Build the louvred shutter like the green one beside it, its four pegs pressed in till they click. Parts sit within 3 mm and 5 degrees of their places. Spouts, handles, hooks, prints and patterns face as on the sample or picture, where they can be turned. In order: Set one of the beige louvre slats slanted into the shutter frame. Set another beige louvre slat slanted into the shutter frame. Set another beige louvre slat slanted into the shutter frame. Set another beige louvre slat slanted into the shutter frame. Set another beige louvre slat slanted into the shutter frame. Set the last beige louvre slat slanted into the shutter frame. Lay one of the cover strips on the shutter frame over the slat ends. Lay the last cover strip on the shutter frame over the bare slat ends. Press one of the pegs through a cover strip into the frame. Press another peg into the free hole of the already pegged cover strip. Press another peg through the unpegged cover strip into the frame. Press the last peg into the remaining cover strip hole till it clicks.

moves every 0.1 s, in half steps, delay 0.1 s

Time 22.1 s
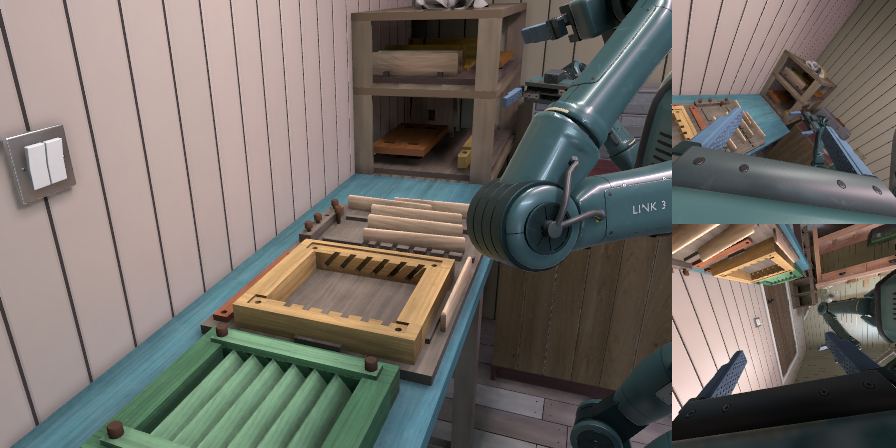C522 R601558539435514426576504435110e680606555 L579510455482518597591465524110e544554376

hold
R500496500 L500494500
R500482500e500482500 L500482500e500482500
R500466500e501466498 L500468500e500468500
R500454500e499456502 L500456500e500456500
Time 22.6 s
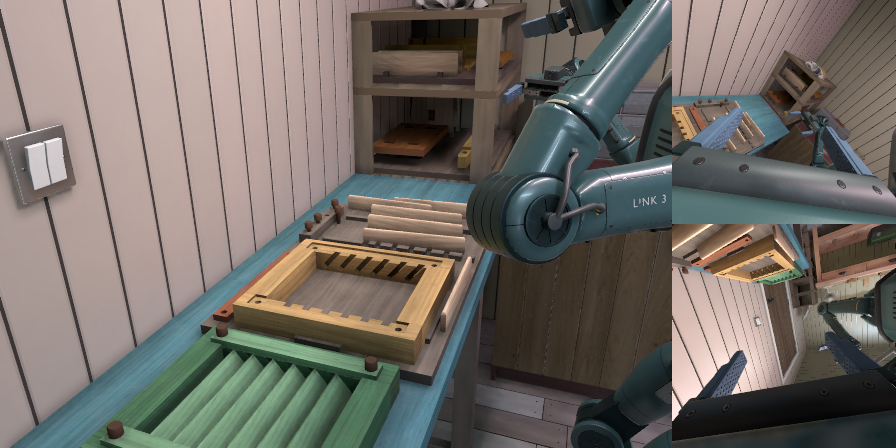C522 R601555539435514425576504435110e680605555 L579507456482518597591465524110e544552376

R500450500e497454505 L500450500e499450502
R500450500e497454505 L500450500e499450502
R500456500e499458502 L500456500e499456502
R500464500e501462498 L500464500e500462500
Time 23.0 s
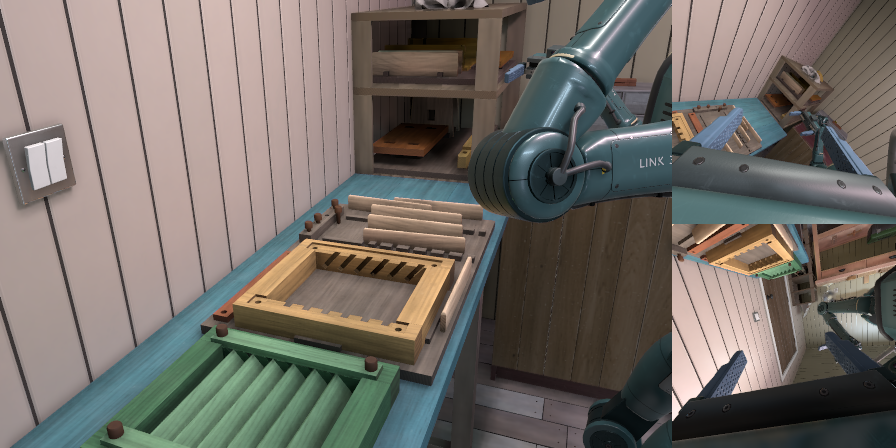C522 R601543539435514425576504435110e679593556 L579496455482518597591465524110e543540377

R500464500e501462498 L500462500e500462500
R500470500e503466495 L500468500e501468498
R500480500e504476493 L500482500e502480496
hold
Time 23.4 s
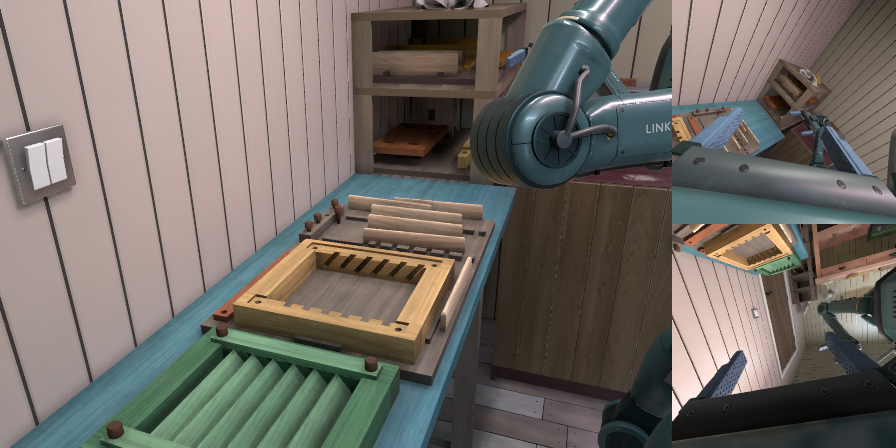C522 R601537539435514426576504435110e679587555 L579489455482518597591465524110e543534377

R500500500
hold
hold
hold
B501499503
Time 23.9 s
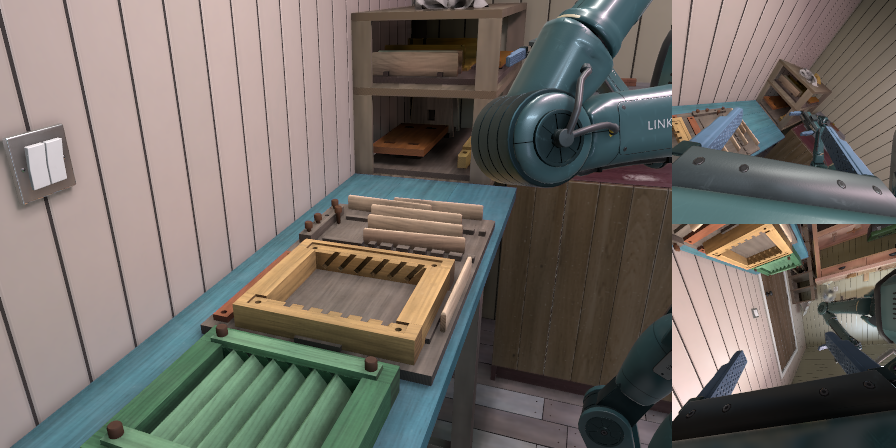C522 R601537539435514425576504435110e680585555 L579489455482518597591465524110e544533376

B503498513
B506496525
B509493537
B512491549
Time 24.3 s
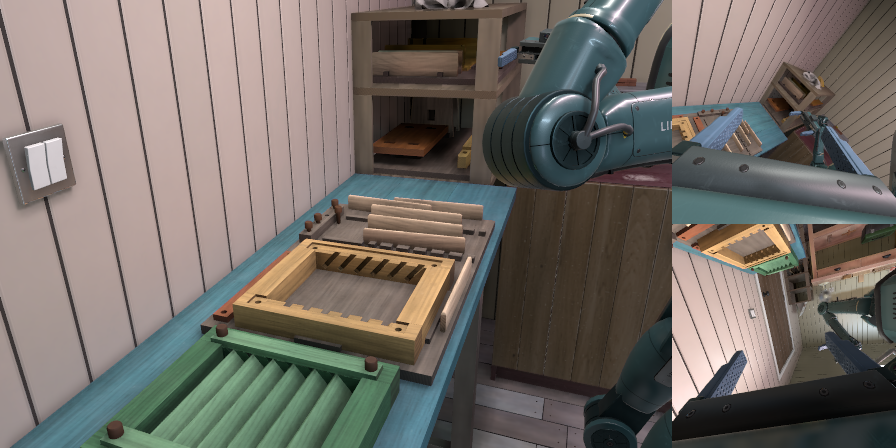C522 R595537538439514422579504439110e675585557 L578489453477518596589465528110e545533373

B515490558
B516489565
B517488571
B519488574
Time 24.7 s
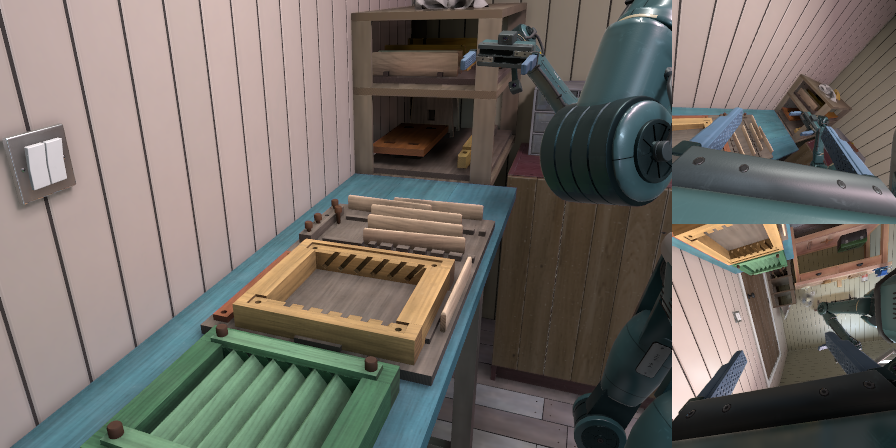C522 R572537531457514411590504457110e643585567 L573489445457518588581465547110e559533359

B519488575
B519488574
B518488572
B516489566
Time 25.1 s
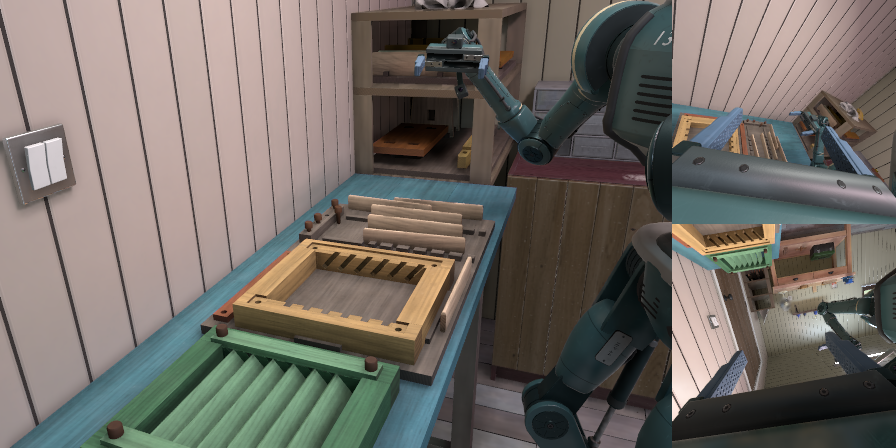C522 R549537519478514403598504478110e610585570 L569489434438518576569465564110e575533348

B514490559
B512492550
B510493539
B507495527
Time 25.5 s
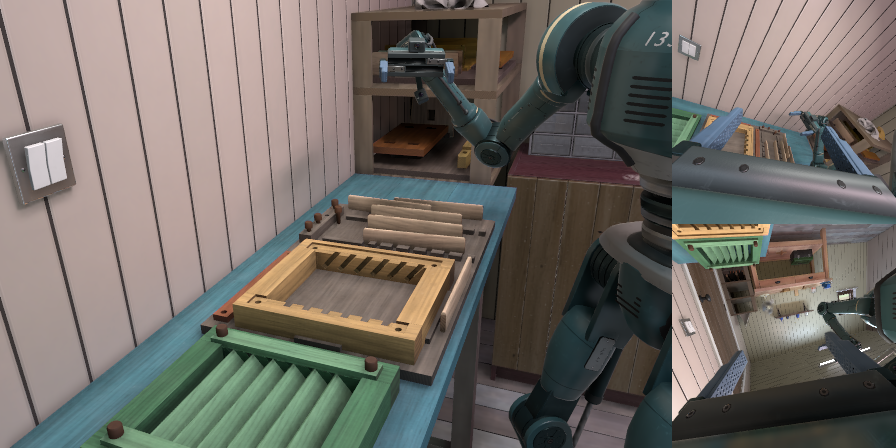C522 R535537507493514401600504494110e588585567 L568489427427518566558465574110e588533342

B504497515
hold
hold
hold
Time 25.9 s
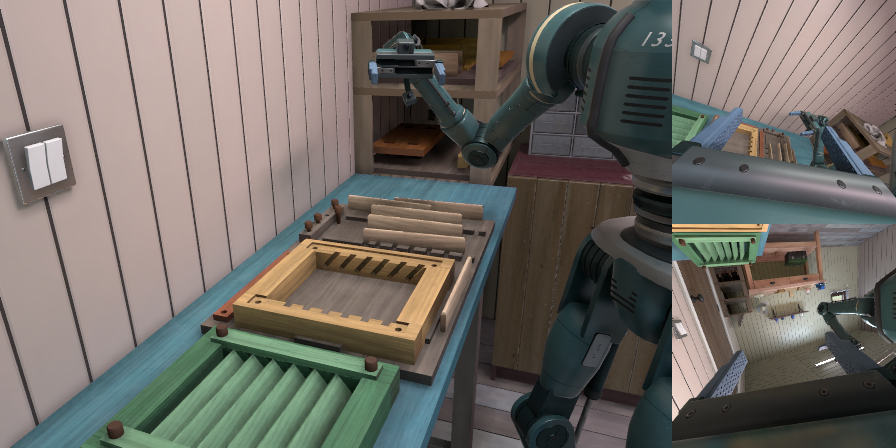C522 R533537505496514401600504497110e584585566 L568489426425518564556465575110e590533342

hold
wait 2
R501496498498500499500
R499490497495500497500
R500484496491502495500e504500502
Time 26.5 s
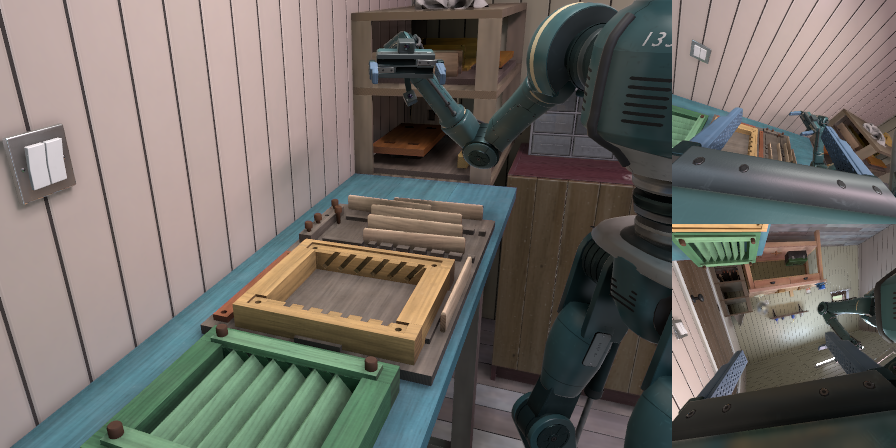C522 R533536505496513401600503496110e584585566 L568489426425518564556465575110e590533342

R499476493485502494500e507500504
R499468493481502492500e507500504
R499462493477504488500e506502501
R499456493472504485500e508502502
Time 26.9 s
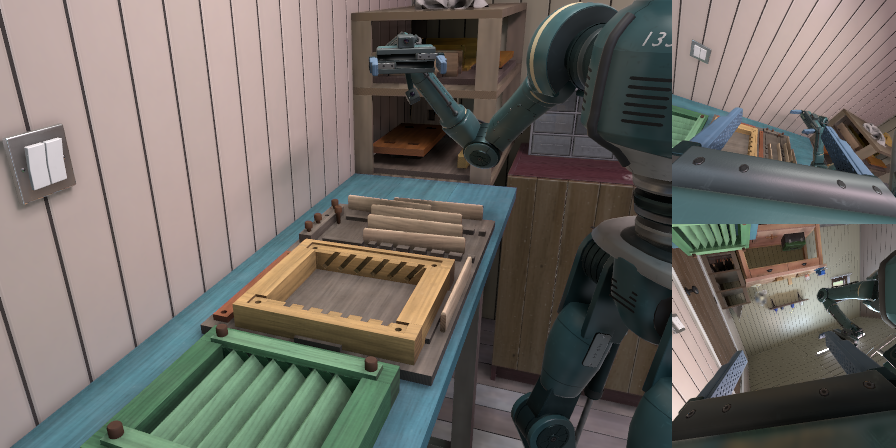C522 R533531503495502400600497495110e585585567 L568489426425518564556465575110e590533342

R497450496468502483500e508502502
R496444500466502479500e508500502
R494440503461502475500e510502503
R491436509459502471500e512502502
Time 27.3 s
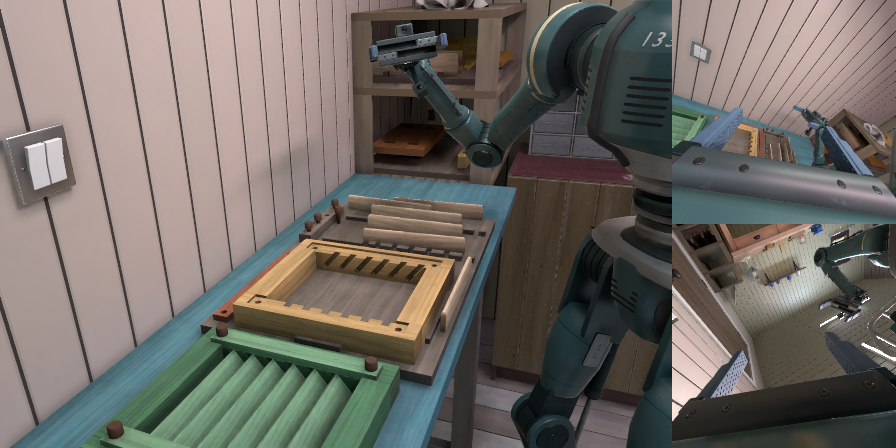C522 R532521502492482402598483495110e587586567 L568489426425518564556465575110e590533342

R489434517455502469500e512502502
R483436523451500464500e514502503
R477440531449498461500e514502503
R471446537448496458500e514502503
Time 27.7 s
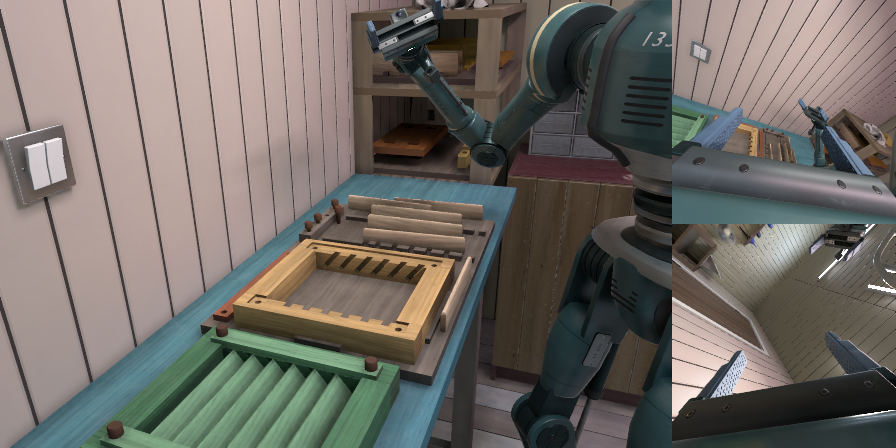C522 R529505506481450415589456506110e590586568 L568489426425518564556465575110e590533342

R464456544444496452500e516502504
R457466550444496449500e516502504
R450480555441494445500e516502504
R446496557440494442500
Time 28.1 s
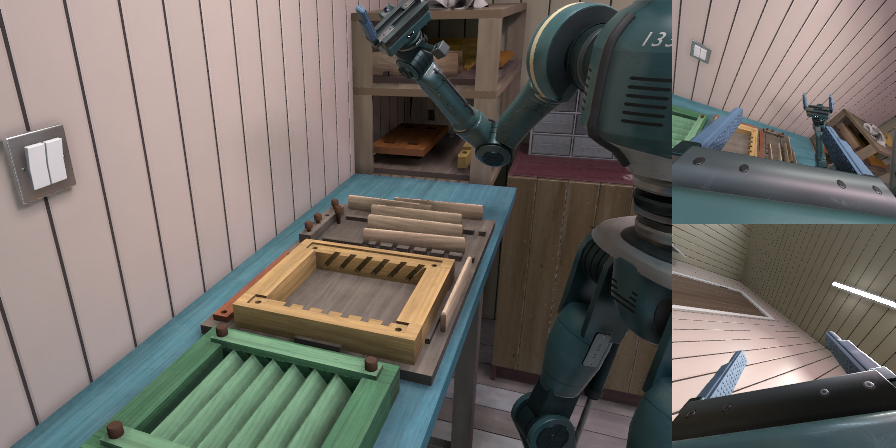C522 R520496516460431440567433532110e593586570 L568489426425518564556465575110e590533342

R441516559441494441500
R438534555441496441500
R438552551440496438500
R444572545442496435500
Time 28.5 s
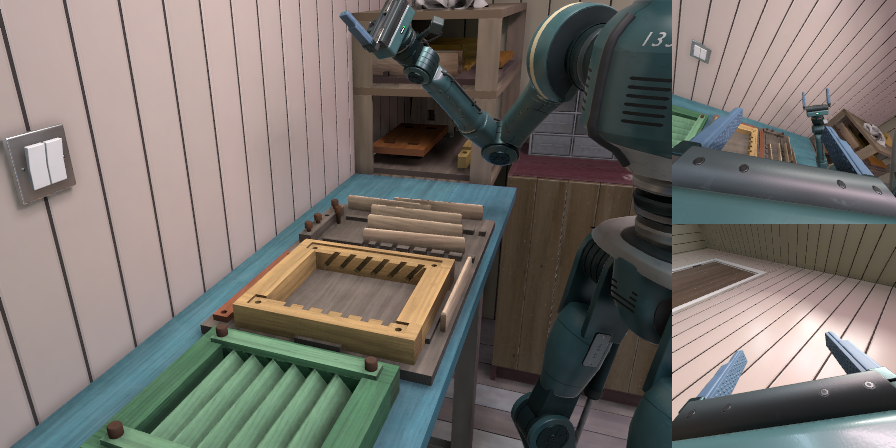C522 R509500527434433465538431561110e596585570 L568489426425518564556465575110e590533342

R450588537445498434500
R460604528445500434500
R471616520449502434500
R486624513452504433500
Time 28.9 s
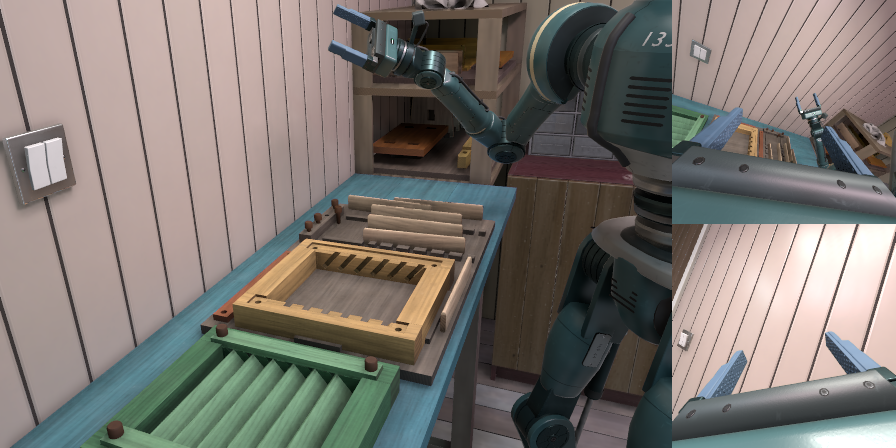C522 R497522535406469488503457590110e601585572 L568489426425518564556465575110e590533342

R498632508456506430500e512494507
R510640503458510431500e511490513
R522638501463514434500e509490509
R537632499467516434500e508492507
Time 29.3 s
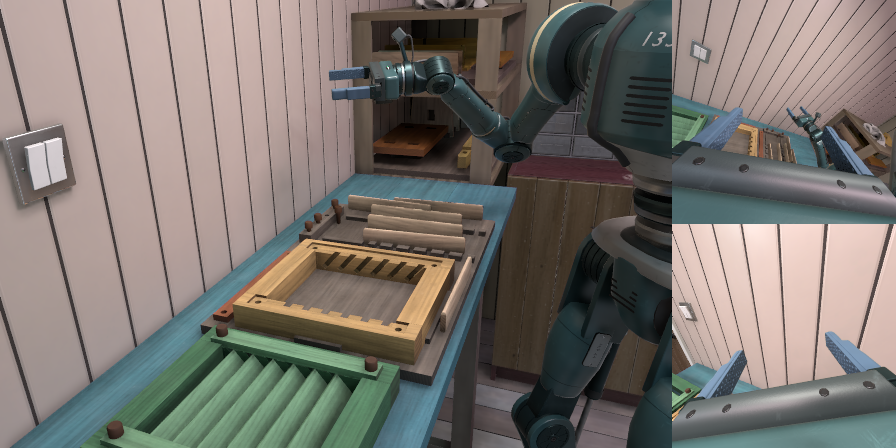C522 R498552537402518497495490599110e604585573 L568489426425518564556465575110e590533342

R548624499471518436500e507492508
R560616498475520441500e507494508
R566600500482520445500e505494507
R571588500486520447500e504494505
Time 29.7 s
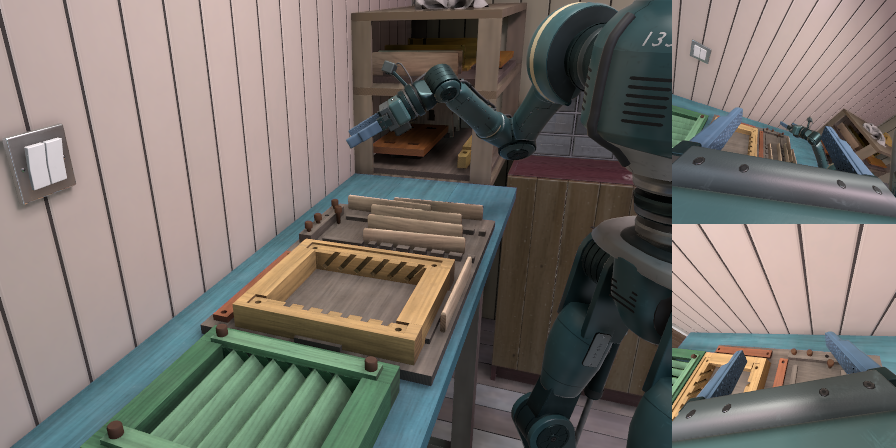C522 R510578537420560503510510599110e606583574 L568489426425518564556465575110e590533342

R572574502489518453500e504494505
R572562502493518458500e504496505
R566550504496516461500e503496504
R559540505498514467500e501496503
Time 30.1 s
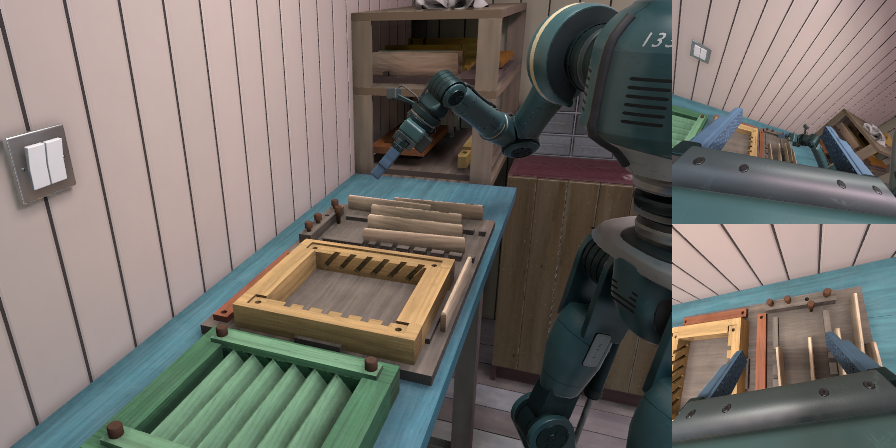C522 R524592537442581507526510596110e607583575 L568489426425518564556465575110e590533342

R552532505500512470500e498496504
R545524504502510476500e501496503
R537518504501508482500e502498501
R526512503500506487500e502500501
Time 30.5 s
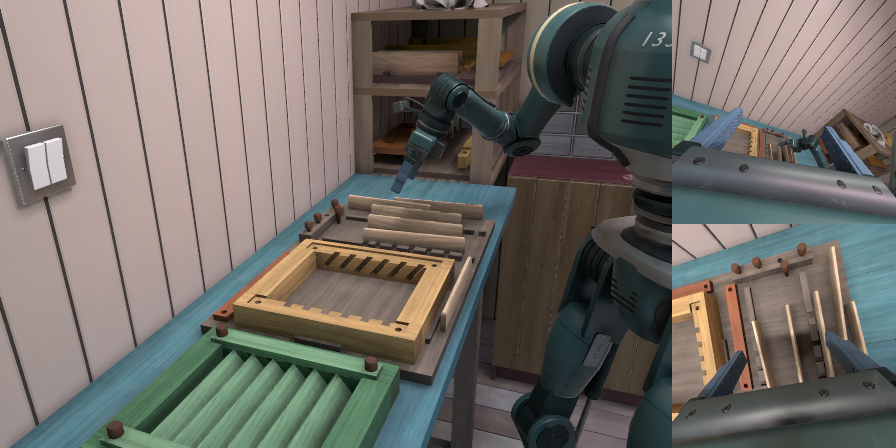C522 R537599538464593512537503593110e608582575 L568489426425518564556465575110e590533342

R517506502500504491500e499498502
hold
hold
R500504500500500500460
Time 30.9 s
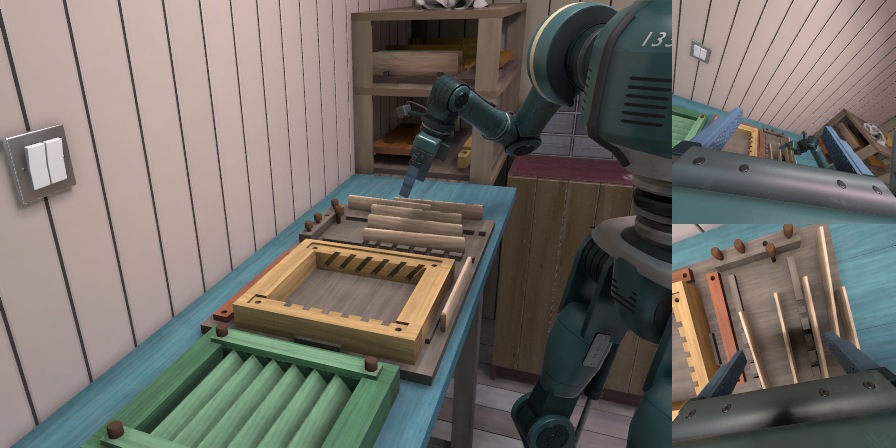C522 R540601539470594513540500592110e608582576 L568489426425518564556465575110e590533342

R505524498501500498460e510484515
R511546497502500496460e517478518
R514554496503500495460e521490507
R514552496501500494460
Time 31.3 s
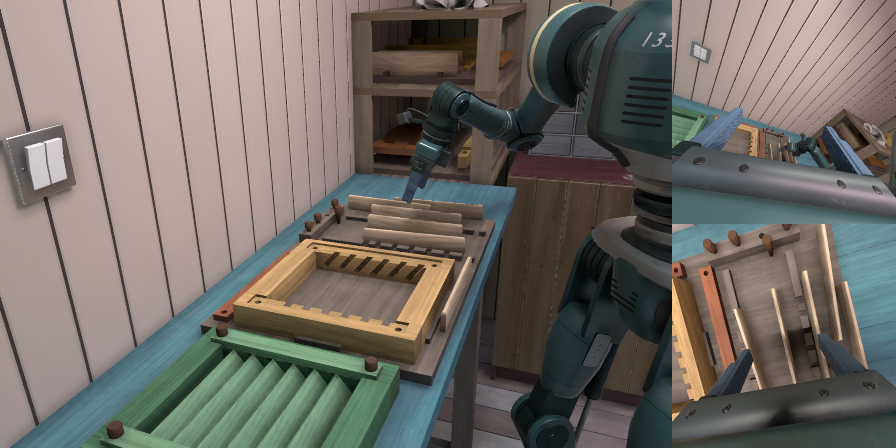C522 R542606538471595514540499592087e610579578 L568489426425518564556465575110e590533342

R508536498500500496460
R505518498501500498460
R503506499500500500467
R500502500
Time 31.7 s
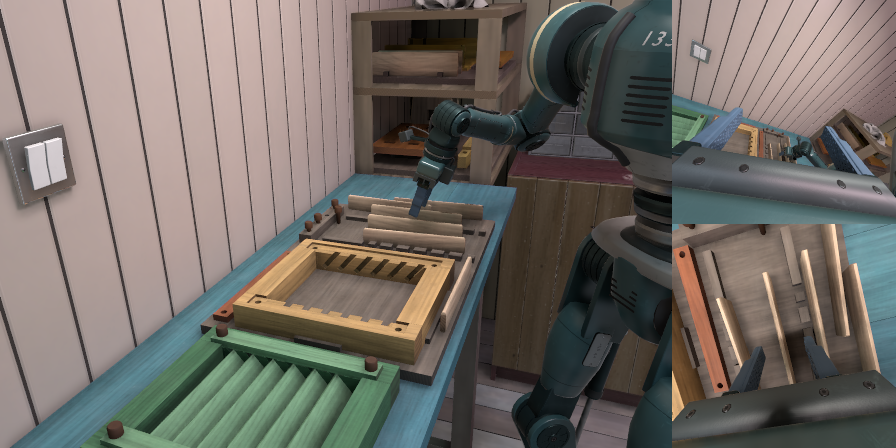C522 R544614538474595515540497592051e613580577 L568489426425518564556465575110e590533342

hold
hold
hold
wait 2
R499516497500498500500
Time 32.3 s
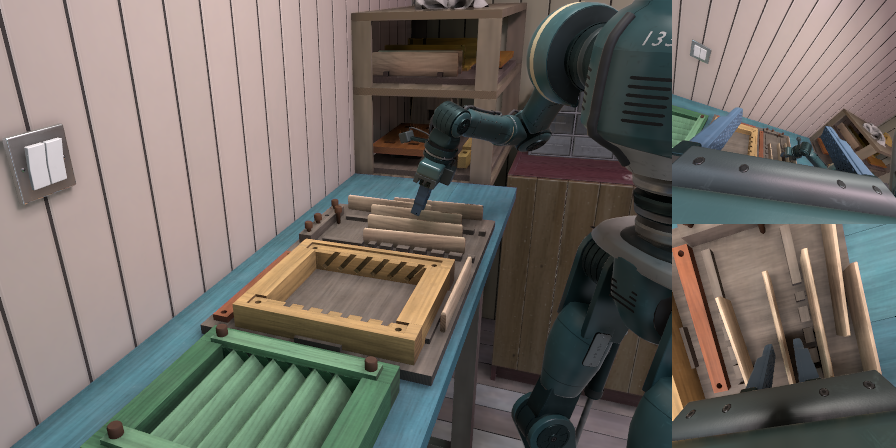C522 R544614538474595514540497592027e613580577 L568489426425518564556465575110e590533342

R498532495
R498536495
R499530497
R500520500
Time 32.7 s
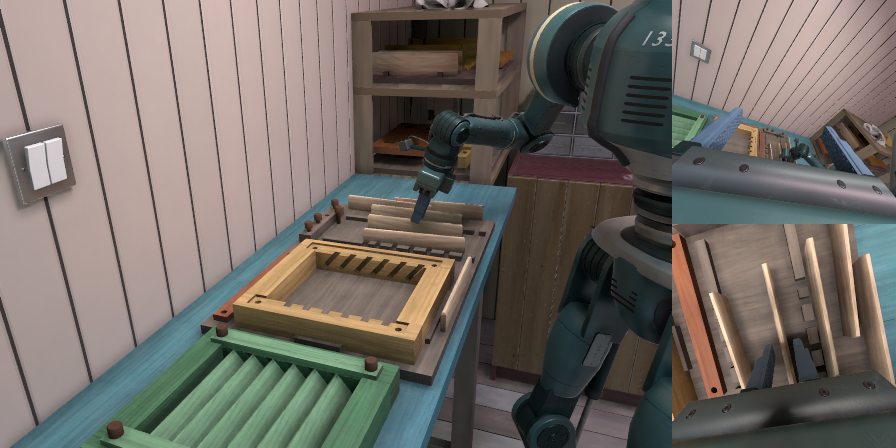C522 R543620537474595514539497592027e615581576 L568489426425518564556465575110e590533342

R500510500
R500504500
hold
R500500500500500500473
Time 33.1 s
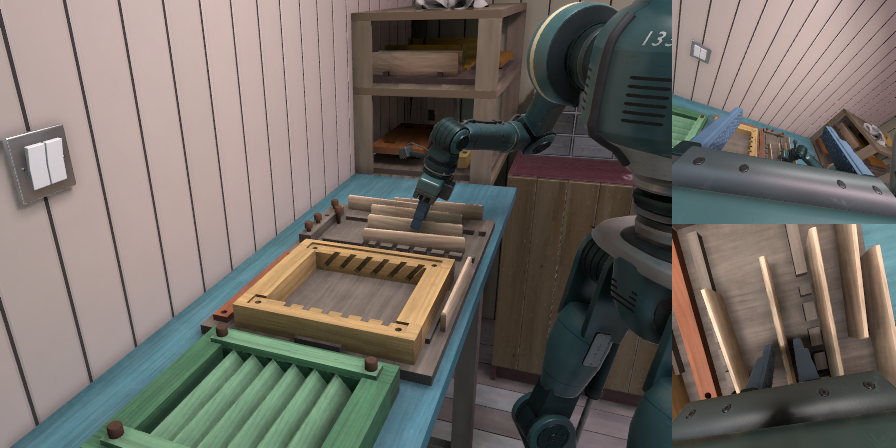C522 R543622537474595514539497592027e615581576 L568489426425518564556465575110e590533342

hold
hold
hold
hold
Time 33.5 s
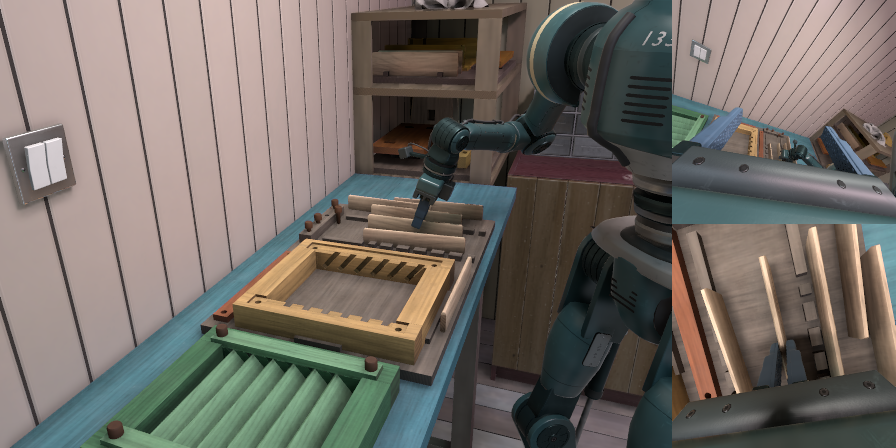C522 R543622537474595514539497592009e615581576 L568489426425518564556465575110e590533342

hold
R500496500
R500476500
R498450499
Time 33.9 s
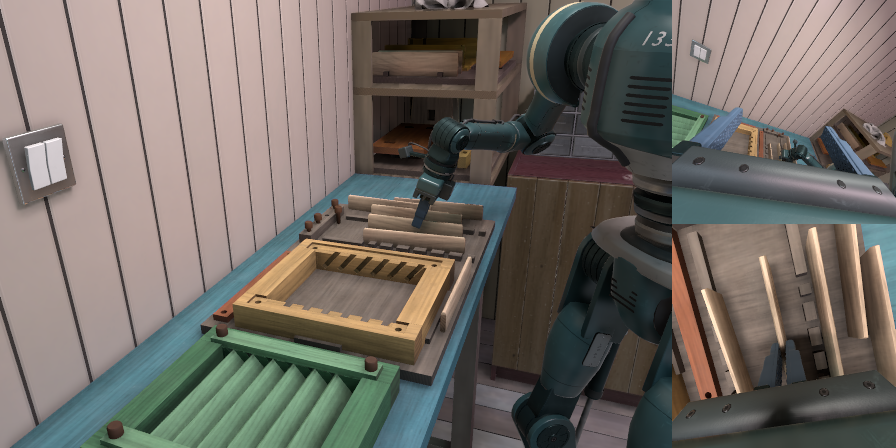C522 R543621537474596514539497592008e615581576 L568489426425518564556465575110e590533342

R491428491502494501500
R484420480505486503500e433474523
R473444465509478505500e412454532
R466474454513470505500e407454520
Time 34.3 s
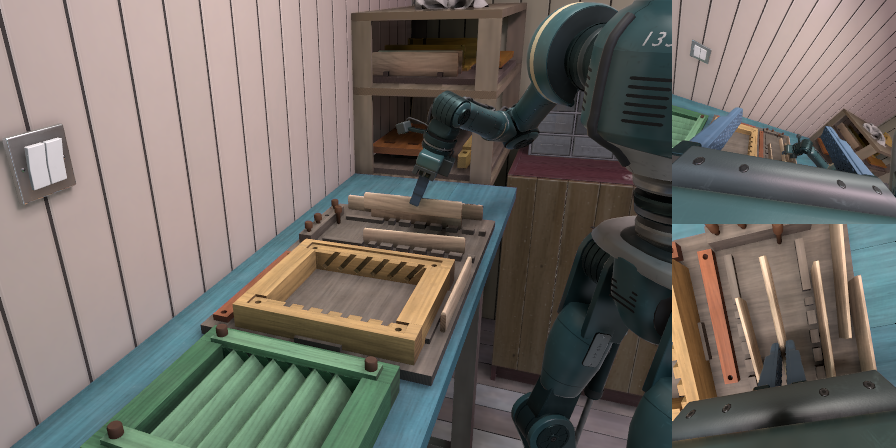C522 R540606533470594515530494595008e601575580 L568489426425518564556465575110e590533342

R461490449515466506500e421484494
R462496448515466506500
R463500446515466506500
R464500449514466508500
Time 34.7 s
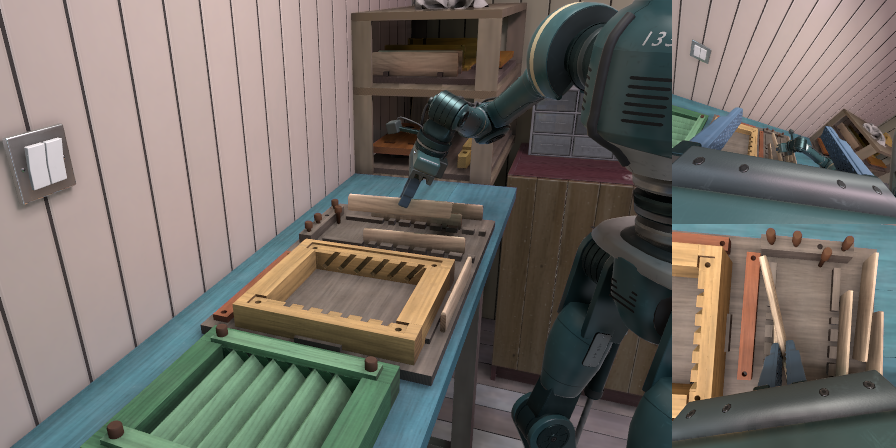C522 R532605522462591518506483598008e586576576 L568489426425518564556465575110e590533342

R462500448514466508500
R463500446515466506500
R463500446515466506500
R464500449514466508500
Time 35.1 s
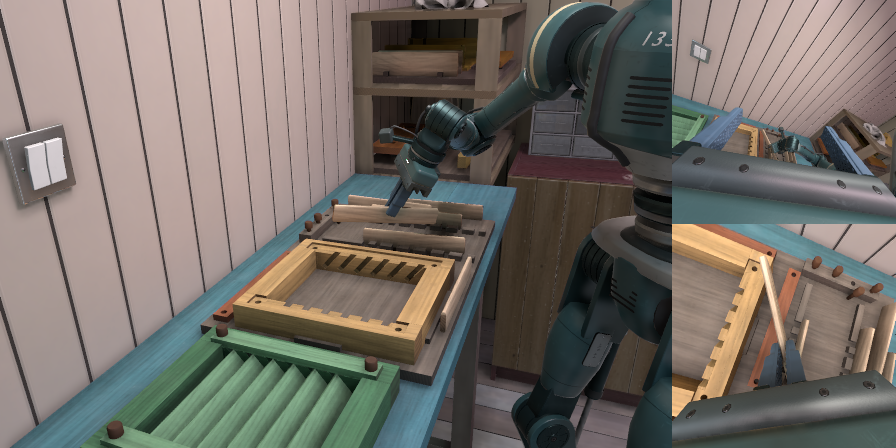C522 R525605512455588517484474595008e578579569 L568489426425518564556465575110e590533342

R464498449514466508500
R465498447515466506500
R465498447515466506500
R463500446515466506500
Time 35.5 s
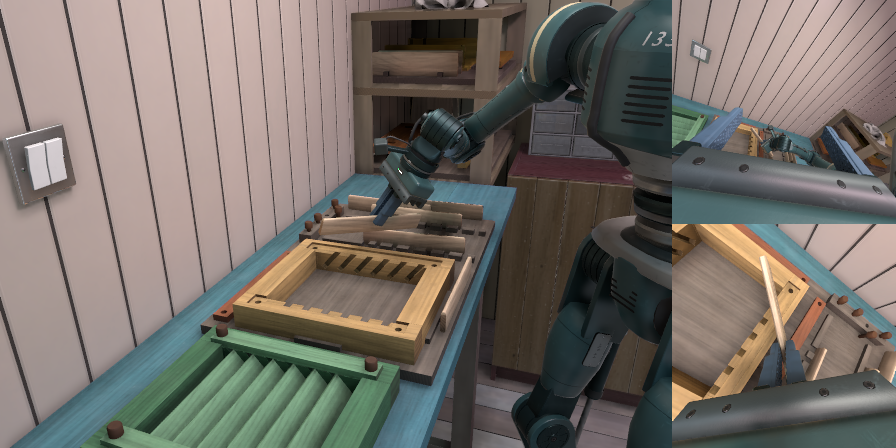C522 R517605501447584514462462584008e570581561 L568489426425518564556465575110e590533342

R465500447515466506500
R465498447514466508500
R465498447514466508500
R465498447514466508500
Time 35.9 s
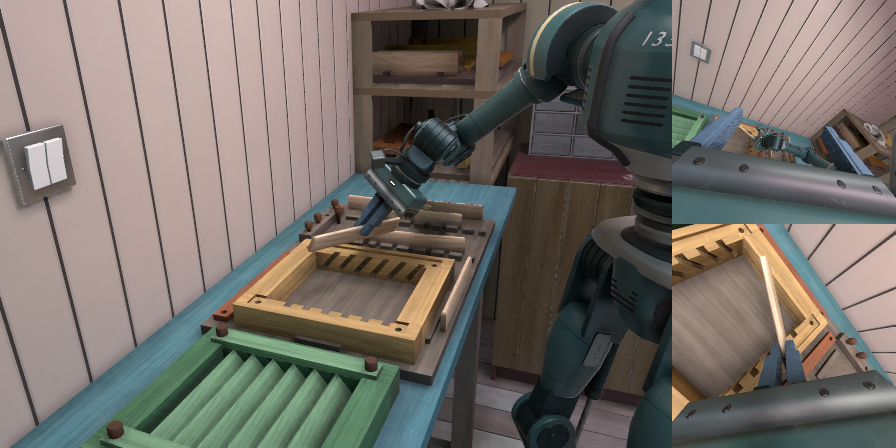C522 R508605487439579507442450565008e561580553 L568489426425518564556465575110e590533342

R465500447515466506500
R465500447515466506500
R469502449514468508500e482500470
R471508452512472507500
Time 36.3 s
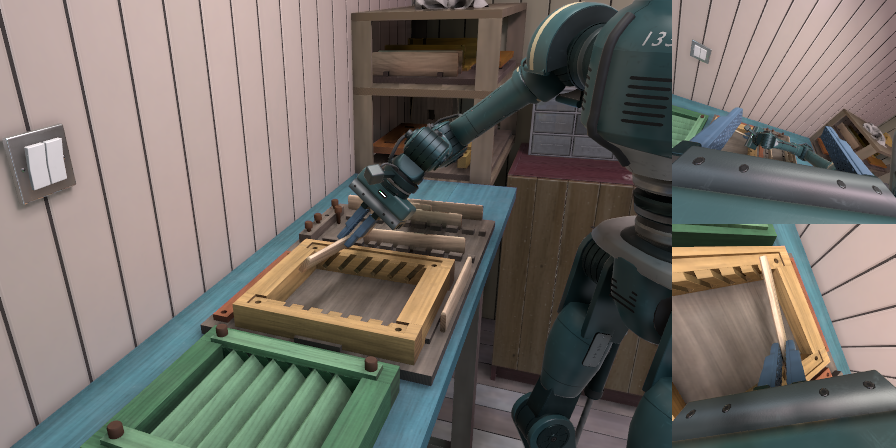C522 R501605477435576500432442545008e557579548 L568489426425518564556465575110e590533342

R477516463509476505500
R482522474507482504500
R492522486
R498514495
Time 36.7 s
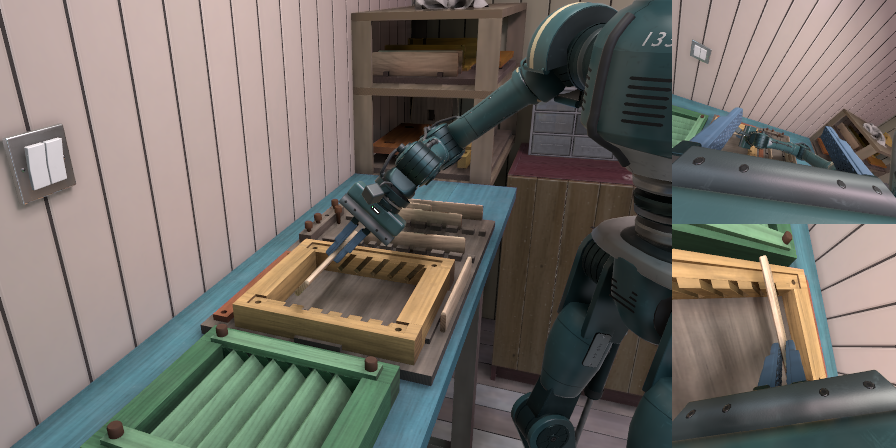C522 R496609470433574495428437530008e555579543 L568489426425518564556465575110e590533342

R500506500500500500500
hold
R502500501
hold
hold
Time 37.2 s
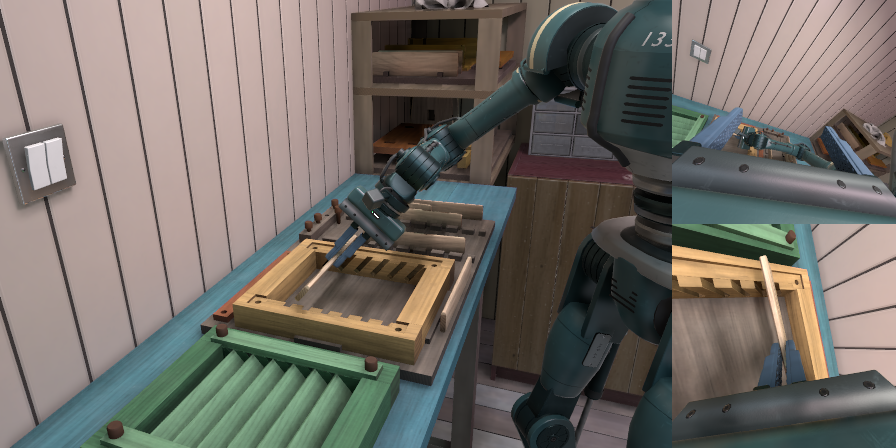C522 R496611470433574495428437529008e555580543 L568489426425518564556465575110e590533342

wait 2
R492508507
R484516512502502501500
R482520513
R482522508502502501500
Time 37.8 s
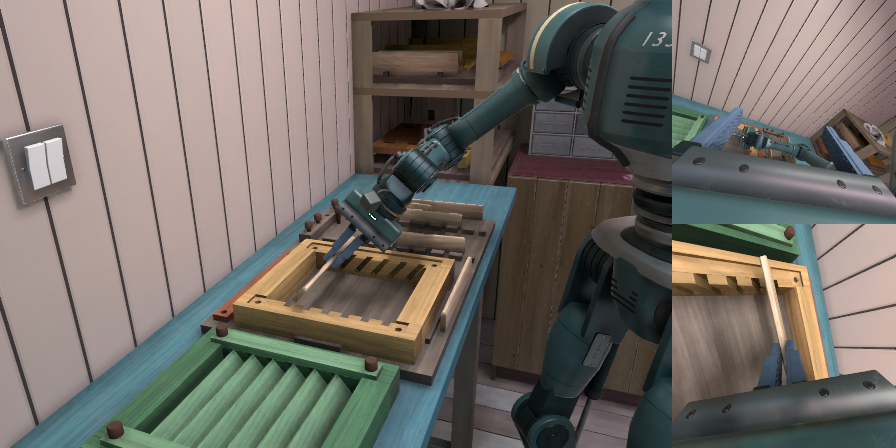C522 R494613471433574496428437530008e555580544 L568489426425518564556465575110e590533342

R482522508
R485522508
R485528510
R484534512
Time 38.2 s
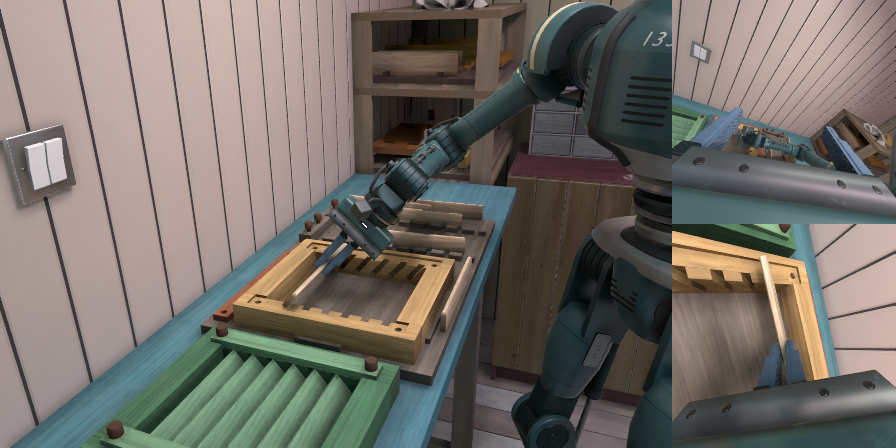C522 R490616472431572494430435531008e556580544 L569489426425517564556465575110e590533342

R483538514
R482540516
R486536513
R491528509
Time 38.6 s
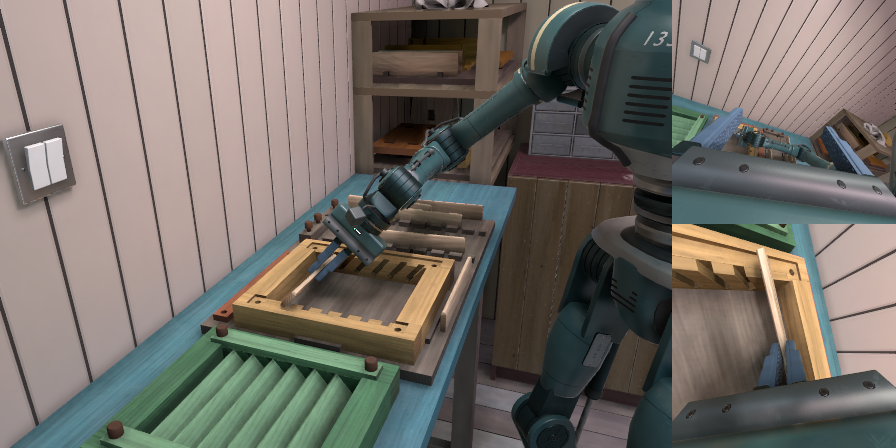C522 R487620474431572493430435531008e557581545 L569489426425517564556465575110e590533342

R493524508
hold
hold
R502512505507504492500
R509500500
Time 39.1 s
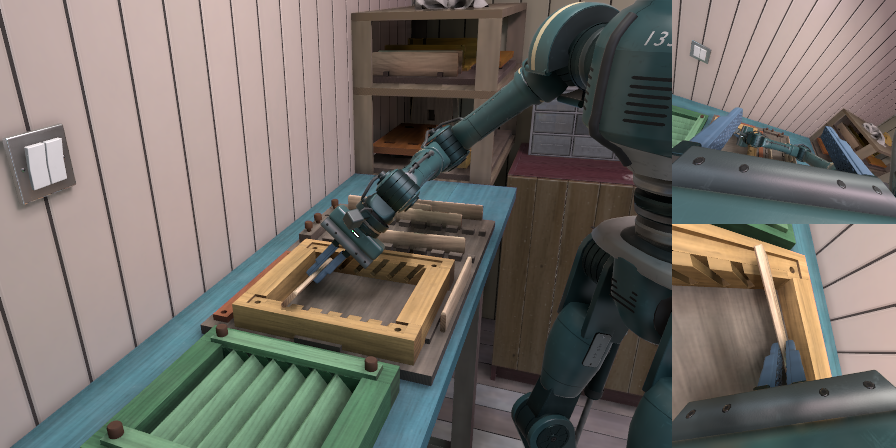C522 R487620474430572493430435530008e557581545 L569489426425517564556465575110e590533342

R515490497509506491500
R520482493511508492500
R521478491510510494500
R518478492510512494500
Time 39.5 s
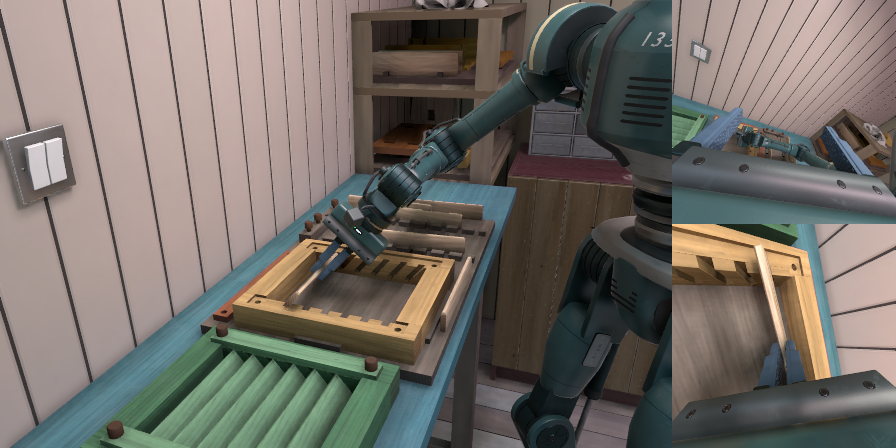C522 R490618473434575501428437530008e555580541 L568489426425518564556465575110e590533342

R518480496512512495500
R518482501512512495500
R514486503509508496500
R509492505504504497500
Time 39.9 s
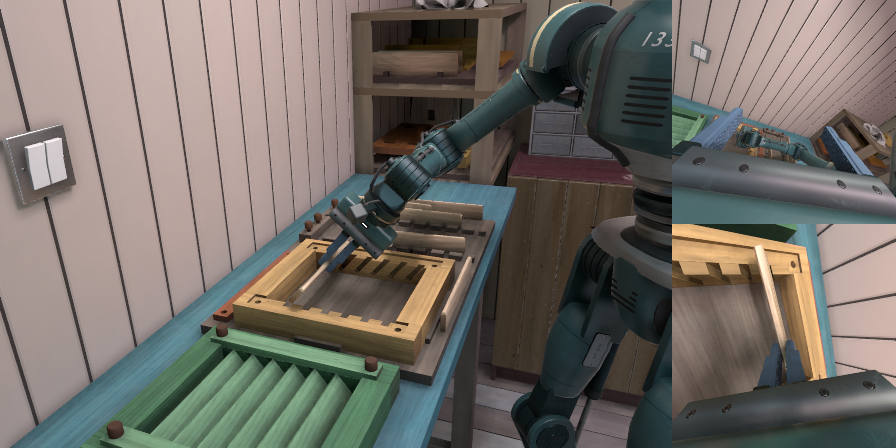C522 R494614473437577512429437530008e553580536 L568489426425518564556465575110e590533342

hold
R501500503500502500500
hold
hold
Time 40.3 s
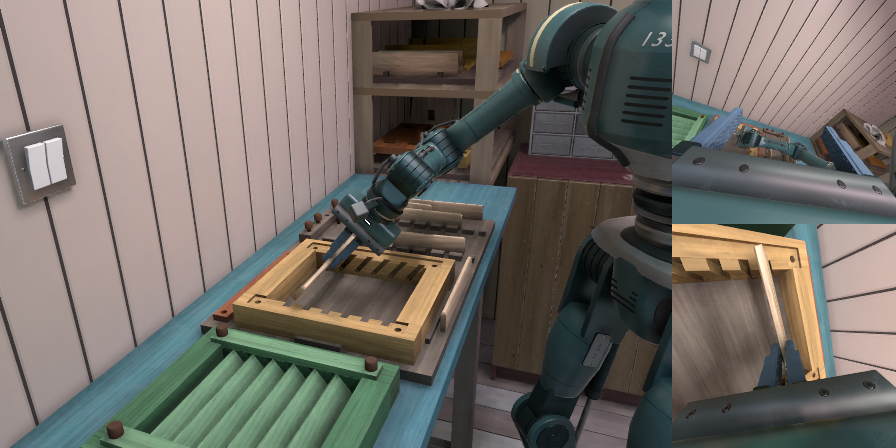C522 R495613474438577514428437530008e552580535 L568489426425518564556465575110e590533342

hold
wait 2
R492508502
R484518505
R481522506
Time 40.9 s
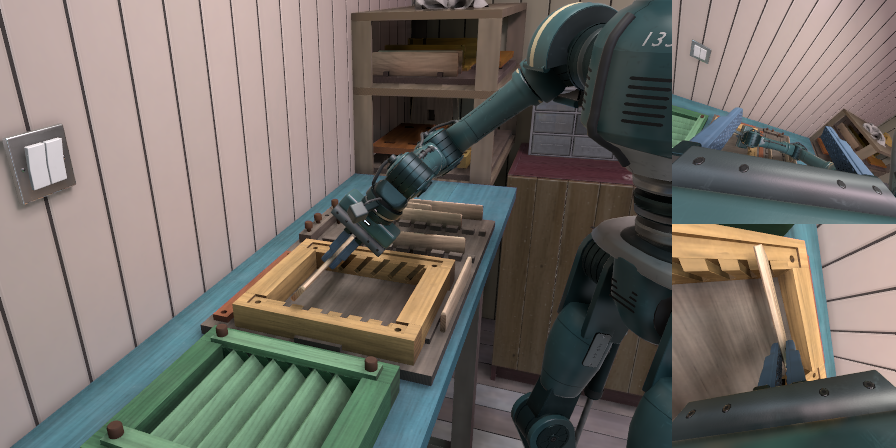C522 R494613474438577515429437530008e552580535 L568489426425518564556465575110e590533342

R483522507
R485524508
R484524509500500500500
R483524507
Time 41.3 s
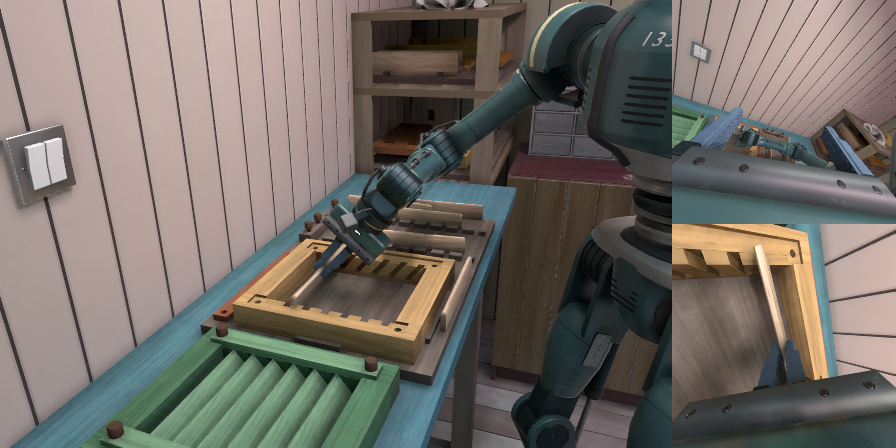C522 R490619475438577515428437530008e553580536 L568489426425518564556465575110e590533342

R485520508
R488516505
R494510503
R497504501
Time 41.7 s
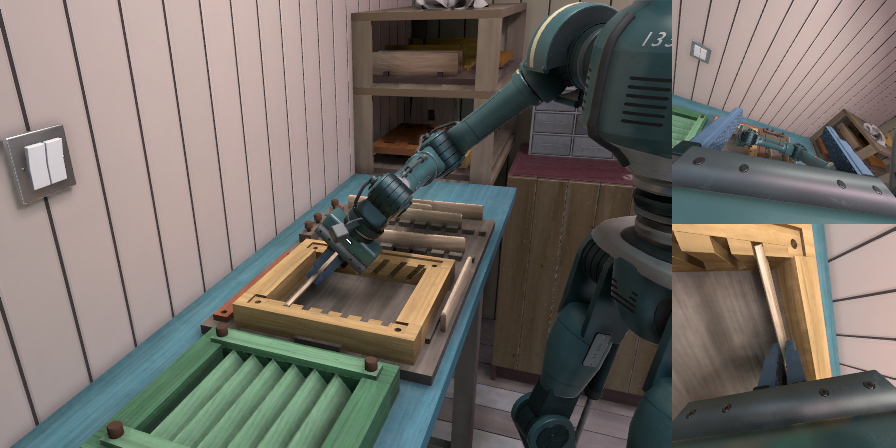C522 R486623477438577515428437530008e553581535 L568489426425518564556465575110e590533342

hold
hold
R500500500500500500510
R500500500500500500507
